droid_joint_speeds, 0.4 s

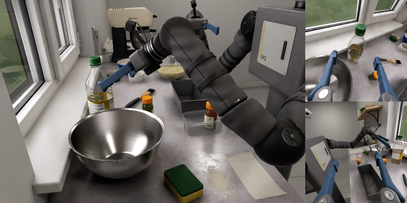R joints 12 29 41 137 -90 113 -55, 301 -227 298, 19 98 -7, 98 -19 -1, 124. L joints 62 30 -41 105 -151 90 -12, 661 59 219, 62 -52 -59, -65 -76 -1, 124. Camera 649 771 474, -12 -89 -43, -99 15 -3

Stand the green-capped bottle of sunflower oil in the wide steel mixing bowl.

[0.00, 0.00, 0.00, 0.00, 0.00, 0.00, 0.00, 0.00, -0.01, -0.10, -0.05, -0.14, -0.04, -0.10, -0.02, 0.00]
